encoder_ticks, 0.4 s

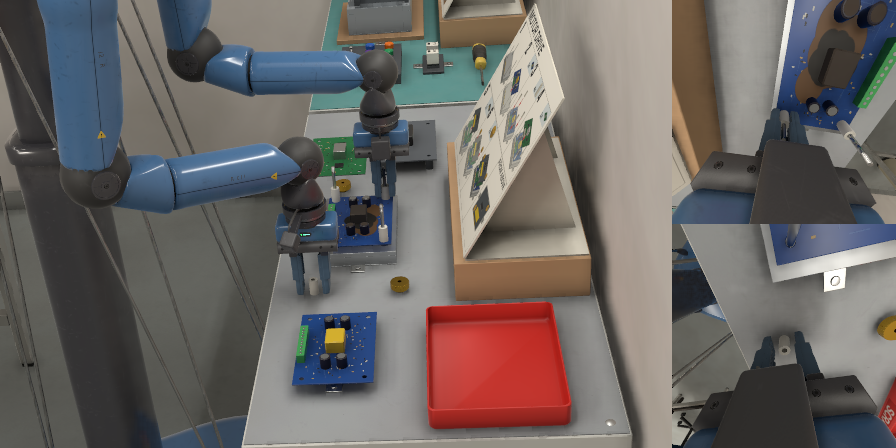R joints -34 -14 97 0 -83 -58, 290 -71 18, 0 0 -100, 100 4 0, 31. L joints -5 -6 96 0 -90 -82, 394 187 55, 0 0 -100, -100 -4 0, 14. Torso joints 816. Base. Camera 568 -1592 987, -13 86 -49, 99 10 -9
1656,1883,3152,2049,1108,1390,31,1989,1976,3143,2048,1025,1111,14,816,0,0,2048

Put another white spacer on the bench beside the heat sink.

1656,1875,3197,2049,1073,1390,31,1987,1972,3195,2047,979,1112,0,816,0,0,2048
